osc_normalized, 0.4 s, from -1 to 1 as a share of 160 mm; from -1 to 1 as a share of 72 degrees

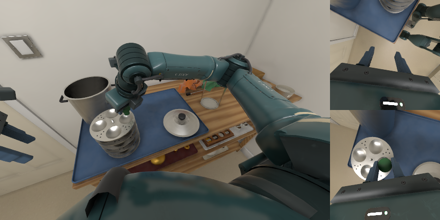R 426 -1 206, 43 26 -87, 53 -85 1, 34. L 372 268 197, 4 -15 -99, -97 -25 0, 58. Base. Camera 105 -30 479, 66 -26 -70, -37 -93 0

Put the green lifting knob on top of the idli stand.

[-0.151, 0.206, 0.006, 0.002, 0.005, 0.058, 1.00, 0.000, 0.000, 0.000, 0.000, 0.000, 0.000, -0.05, 0.000, 0.000, 0.000]
